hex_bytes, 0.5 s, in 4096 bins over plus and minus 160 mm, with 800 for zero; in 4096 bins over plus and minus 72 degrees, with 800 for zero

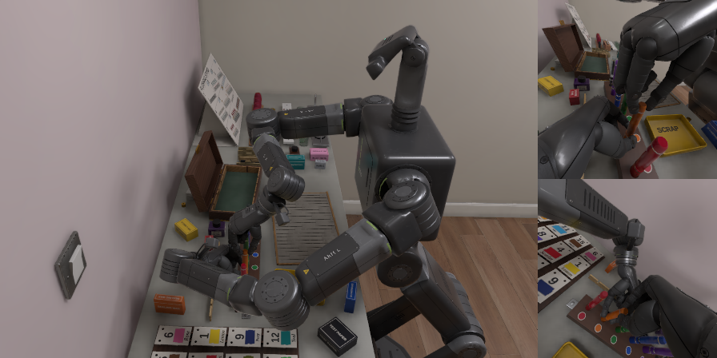R -50 833 904, 0 100 0, -100 0 -8, 3, tips 16 33 125, 16 59 126, 6 45 76, -10 40 68, -21 40 61. L -52 909 905, 75 67 -1, -1 0 -100, 4, tips 15 -32 124, 16 -58 125, 7 -44 66, -10 -41 59, -22 -41 54. Base. Camera 980, 1 56 83, 100 -2 0

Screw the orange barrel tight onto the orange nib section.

800800800800800800EC07697F67F88818067FB800800800800800800800800800800800800800800800FFF800800800800800800800800800800800800800800800800800800
